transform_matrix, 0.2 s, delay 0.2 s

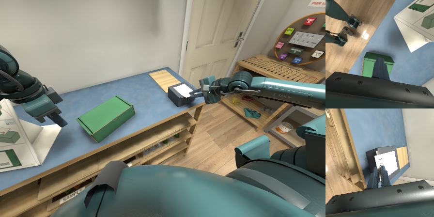R 448 -330 89, 69 31 -66, 67 8 74, 9. L 428 200 141, 6 2 -100, 86 51 6, 0. Base. Head -22 46. Camera 103 -30 431, 65 -26 -72, -37 -93 0
right matrix: -0.281 0.667 0.690 0.448 0.948 0.082 0.307 -0.330 0.148 0.740 -0.656 0.089; gripper: 0.009
left matrix: -0.509 0.859 0.056 0.428 0.861 0.508 0.021 0.200 -0.010 0.059 -0.998 0.141; gripper: 0.000
base: 0.000 0.000 0.000
head: -0.380 0.800

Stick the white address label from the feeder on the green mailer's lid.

right matrix: -0.281 0.665 0.692 0.451 0.948 0.082 0.306 -0.330 0.147 0.742 -0.654 0.090; gripper: 0.000
left matrix: -0.509 0.859 0.055 0.429 0.861 0.509 0.021 0.200 -0.010 0.058 -0.998 0.141
base: 0.000 0.000 0.001
head: -0.378 0.799
